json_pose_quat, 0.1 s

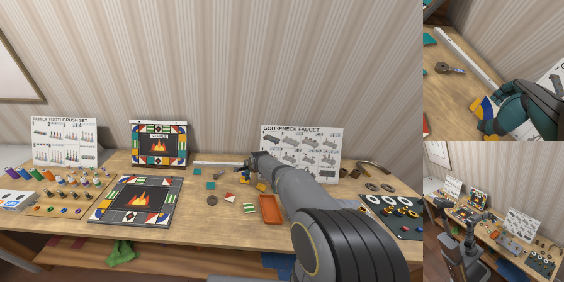R 515 30 104, 2 0 -100, 100 -4 2, 39, tips 13 13 104, 17 65 105, 3 65 105. Base. Camera 28 165 615, 83 6 -55, 7 -100 0
{"arm": {"position": [0.515, 0.030, 0.104], "rotation": [0.006, 0.723, 0.691, 0.006], "gripper": 0.039, "thumb": [0.013, 0.013, 0.104], "index": [0.017, 0.065, 0.105], "middle": [0.003, 0.065, 0.105]}, "base": [0.000, 0.000, 0.000]}

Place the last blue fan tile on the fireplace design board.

{"arm": {"position": [0.517, 0.097, 0.104], "rotation": [0.003, 0.721, 0.693, 0.009], "gripper": 0.024, "thumb": [0.014, 0.032, 0.101], "index": [0.017, 0.053, 0.103], "middle": [0.004, 0.058, 0.103]}}
